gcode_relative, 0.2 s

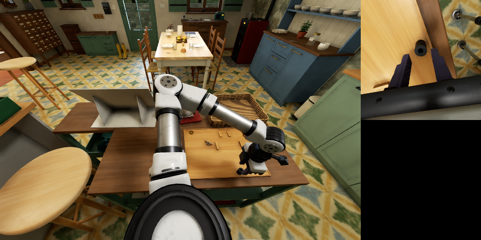R 450 -297 69, 0 0 -100, -99 14 0, 35. Base. Camera 250 -3 609, 68 -3 -73, -4 -100 0

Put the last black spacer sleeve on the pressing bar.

G91 G1 X-0.2 Y0.0 Z-13.1 A0.0 B0.0 C8.5 S35.5
